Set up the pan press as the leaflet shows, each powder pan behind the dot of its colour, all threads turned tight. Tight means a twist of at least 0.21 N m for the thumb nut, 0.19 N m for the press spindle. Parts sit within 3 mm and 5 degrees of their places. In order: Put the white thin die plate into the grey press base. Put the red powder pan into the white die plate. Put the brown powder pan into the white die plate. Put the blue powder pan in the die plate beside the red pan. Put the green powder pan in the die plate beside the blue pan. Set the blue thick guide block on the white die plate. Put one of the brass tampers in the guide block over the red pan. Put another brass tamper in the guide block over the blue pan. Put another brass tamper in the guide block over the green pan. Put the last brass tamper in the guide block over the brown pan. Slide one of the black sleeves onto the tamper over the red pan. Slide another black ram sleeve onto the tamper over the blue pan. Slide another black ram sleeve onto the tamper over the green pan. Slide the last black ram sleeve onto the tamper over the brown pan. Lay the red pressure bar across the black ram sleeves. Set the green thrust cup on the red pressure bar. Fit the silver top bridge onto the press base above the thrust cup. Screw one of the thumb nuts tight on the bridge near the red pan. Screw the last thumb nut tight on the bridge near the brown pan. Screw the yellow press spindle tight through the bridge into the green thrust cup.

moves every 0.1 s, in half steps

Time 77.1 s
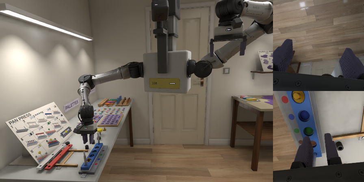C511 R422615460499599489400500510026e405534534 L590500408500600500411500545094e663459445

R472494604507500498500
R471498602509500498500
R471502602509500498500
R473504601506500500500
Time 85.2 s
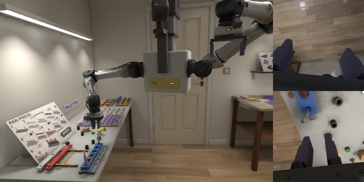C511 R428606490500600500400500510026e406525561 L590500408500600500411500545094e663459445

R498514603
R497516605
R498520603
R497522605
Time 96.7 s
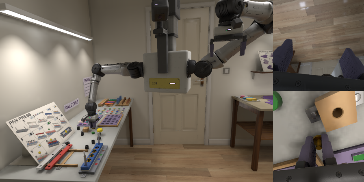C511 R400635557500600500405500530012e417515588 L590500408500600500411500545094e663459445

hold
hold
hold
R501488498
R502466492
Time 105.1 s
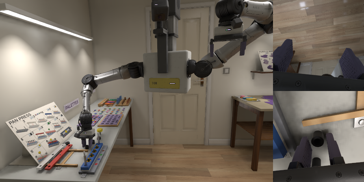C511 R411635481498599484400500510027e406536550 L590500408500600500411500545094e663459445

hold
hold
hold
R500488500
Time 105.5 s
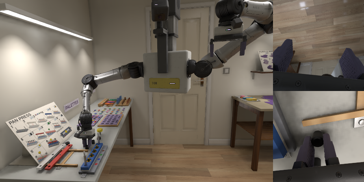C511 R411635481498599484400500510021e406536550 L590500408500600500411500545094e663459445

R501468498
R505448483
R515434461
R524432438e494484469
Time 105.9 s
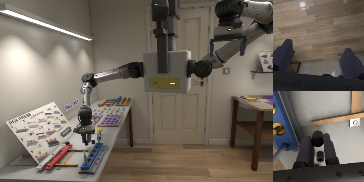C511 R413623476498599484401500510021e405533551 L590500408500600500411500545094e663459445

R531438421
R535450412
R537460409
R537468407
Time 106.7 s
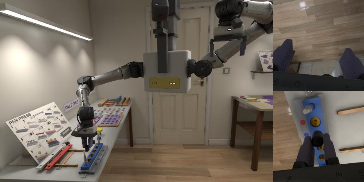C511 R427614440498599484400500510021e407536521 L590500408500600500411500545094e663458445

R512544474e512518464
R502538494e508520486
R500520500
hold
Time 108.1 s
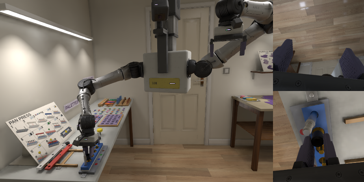C511 R428624438498599484400500510021e409541515 L590500408500600500411500545094e663459445

R500518500
R500516500
R500510500
R500504500
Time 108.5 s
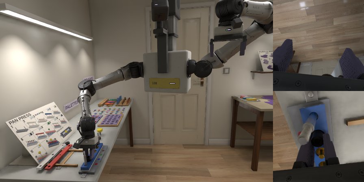C511 R428627438498599484400500510021e410543515 L590500408500600500411500545094e663459445

hold
hold
R500502500500500500513
hold
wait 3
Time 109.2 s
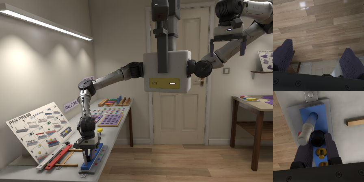C511 R428627438498599484400500510032e410543515 L590500408500600500411500545094e663459445

hold
R499486502
R499466502
R496444515502500501500
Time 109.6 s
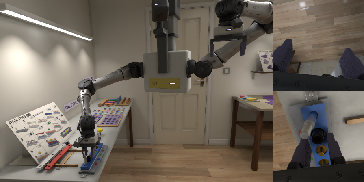C511 R428624438498599484400500510034e409542516 L590500408500600500411500545094e663459445

R491430537504500499500
R485432566506500500500
R481448588507500498500e479460581
R482466601507500498500e483460589
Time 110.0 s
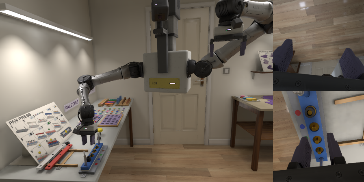C511 R425611450499599488400500510034e405534529 L590500408500600500411500545094e663459445

R479480609509500498500
R479492610509500498500
R477500610509500498500
R478512608508500500500
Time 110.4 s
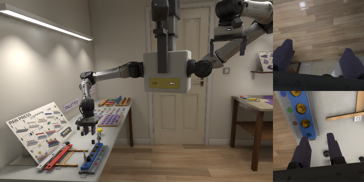C511 R421608473499600493400500510034e404528549 L590500408500600500411500545094e663459445

R481526605508500500500
R484546591509500498500
R486568571507500498500
R489576547504500499500
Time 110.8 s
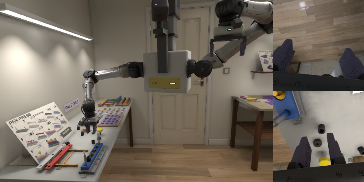C511 R417618492500600499400500510034e406527561 L590500408500600500411500545094e663459445

R495566524
R498544506502500501500
R500520500
hold
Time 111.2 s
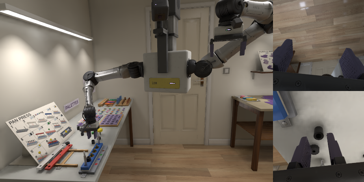C511 R417628496500600500400500510034e406530559 L590500408500600500411500545094e663459445

R500500500
hold
R501510498
R498526499
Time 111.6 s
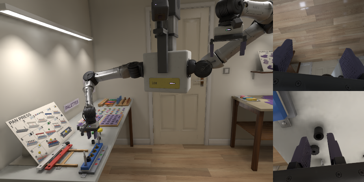C511 R417628496500600500400500510034e406531558 L590500408500600500411500545094e663459445

R500536500
R502536501
R500526500
R500512500
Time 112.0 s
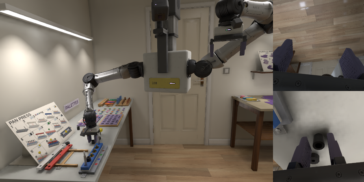C511 R417635496500600500400500510034e406534555 L590500408500600500411500545094e663459445

hold
hold
hold
R500500500500500500482
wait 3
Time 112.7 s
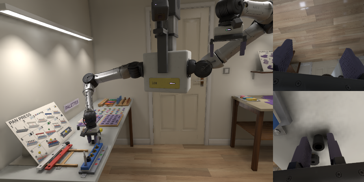C511 R417635496500600500400500510029e406534555 L590500408500600500411500545094e663459445

hold
hold
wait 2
R500490500
R501470498
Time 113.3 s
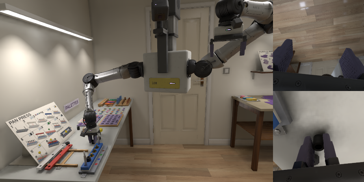C511 R417635496500600500400500510021e406534555 L590500408500600500411500545094e663459445

R500444492e498472516
R503422482e498466516
R508414465
R513420446
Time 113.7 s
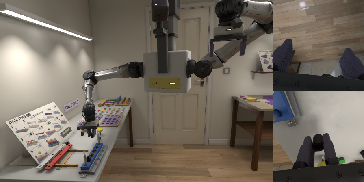C511 R417622493500600500400500510021e406528558 L590500408500600500411500545094e663459445

R519436426
R523452413
R525470405
R524482401
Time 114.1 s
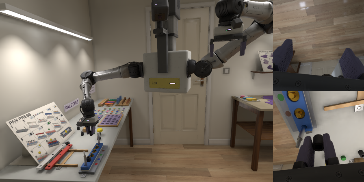C511 R422609475500600500400500510021e404529547 L590500408500600500411500545094e663459445

R527494399
R527502399e507516402
R524518407e512518406
R519536420e517526418
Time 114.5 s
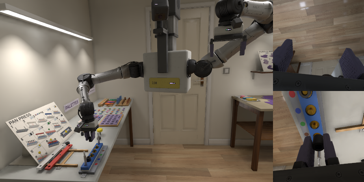C511 R427610454500600500400500510021e405533526 L590500408500600500411500545094e663458445

R513548446e518530438
R508550473e514528466
R502540492e508520486
R500520500e503508497
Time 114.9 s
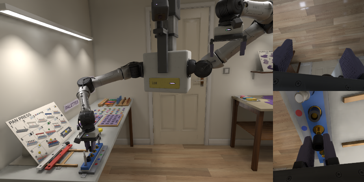C511 R429619446500600500400500510021e408538517 L590500408500600500411500545094e663459445

Re501500498
hold
hold
R500508500
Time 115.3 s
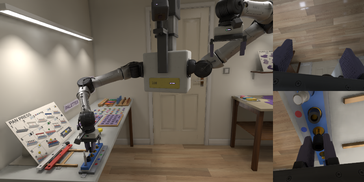C511 R429620446500600500400500510021e408538517 L590500408500600500411500545094e663459445

R500514500
R500518500
R500518500
R500518500
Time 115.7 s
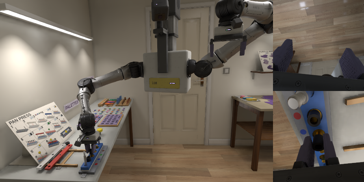C511 R429623446500600500400500510021e409540516 L590500408500600500411500545094e663459445

R500518500
R499518502
R500518500
R500512500
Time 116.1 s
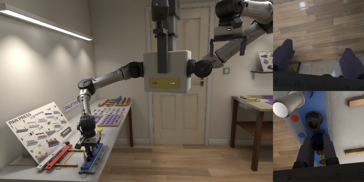C511 R429627446500600500400500510021e410542515 L590500408500600500411500545094e663459445

hold
hold
R500500500500500500513
hold
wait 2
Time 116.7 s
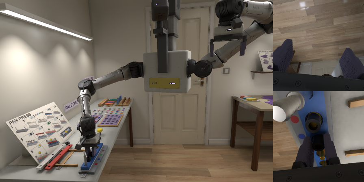C511 R429628446500600500400500510028e410542515 L590500408500600500411500545094e663459445

hold
R500500500
R500498500
R499480502
R496460505
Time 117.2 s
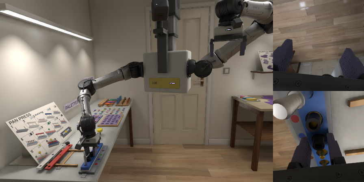C511 R429627446500600500400500510034e409542516 L590500408500600500411500545094e663459445

R485450525
R474452549
R463462573
R455472585e482466586
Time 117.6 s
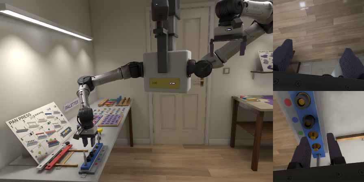C511 R424616455500600500400500510034e406535527 L590500408500600500411500545094e663459445

R453484591e487468590
R453490591e493472590
R453494593
R453496593
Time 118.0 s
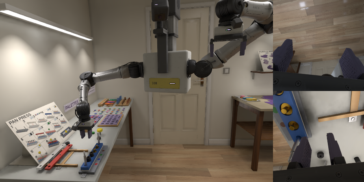C511 R415614472500600500400500510034e404529546 L590500408500600500411500545094e663459445

R453500593
R451502590
R451504592
R453504593
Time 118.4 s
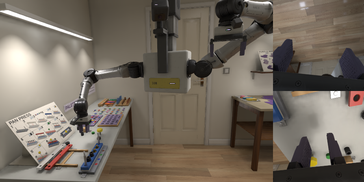C511 R404614494500600500400500510034e406525564 L590500408500600500411500545094e663459445

R453506593
R453510591
R451514590
R454520589
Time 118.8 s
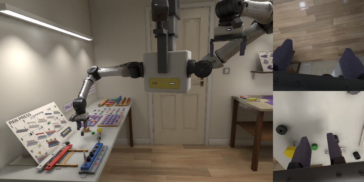C511 R394616513500600500400500510034e411520576 L590500408500600500411500545094e663459445

R457532584
R463542571
R477546545
R488544520
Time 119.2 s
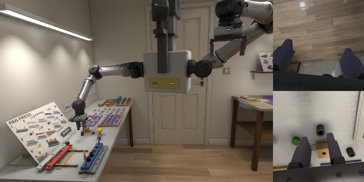C511 R387624528500600500400500510034e412519580 L590500408500600500411500545094e663459445

R496528505
hold
hold
hold
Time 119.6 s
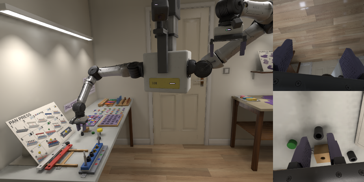C511 R386627529500600500400500510034e411521578 L590500408500600500411500545094e663459445

R501518498
R500534500
R500540500
R500534500
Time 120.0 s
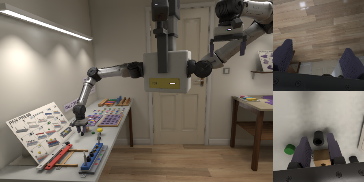C511 R386633529500600500400500510034e410523575 L590500408500600500411500545094e663459445

R500520500
R500506500
hold
hold
R500500500500500500482
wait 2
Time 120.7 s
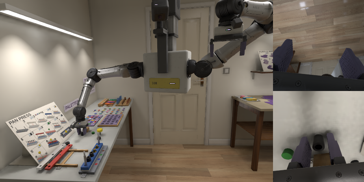C511 R386636529500600500400500510034e410525573 L590500408500600500411500545094e663459445

hold
hold
hold
R501496498
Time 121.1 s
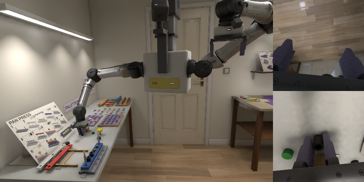C511 R386636529500600500400500510021e410525573 L590500408500600500411500545094e663459445

R501480496
R505460489
R519446470
R534442445
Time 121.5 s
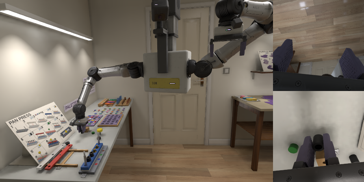C511 R388628526500600500400500510021e411522576 L590500408500600500411500545094e663459445

R546448426
R551458417
R552466413
R552472413
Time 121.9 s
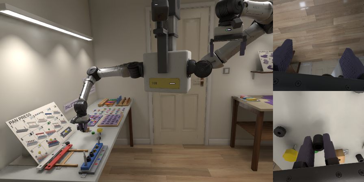C511 R398619509500600500400500510021e409522573 L590500408500600500411500545094e663459445

R554476413e482512447
R555478410
R553478409
R556482412
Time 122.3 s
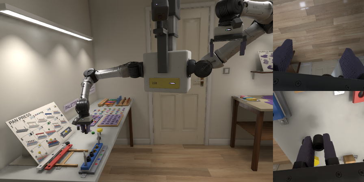C511 R409614490500600500400500510021e406525560 L590500408500600500411500545094e663459445

R556486412
R555488410
R555492408
R555500410e500518406
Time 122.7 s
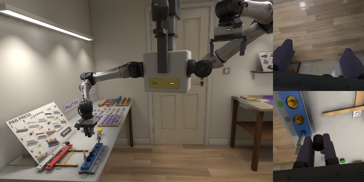C511 R419611474500600500400500510021e404530543 L590500408500600500411500545094e663459445

R551514417e505520410
R543528429e510522415
R529540458e512528445
R511542482e509522469
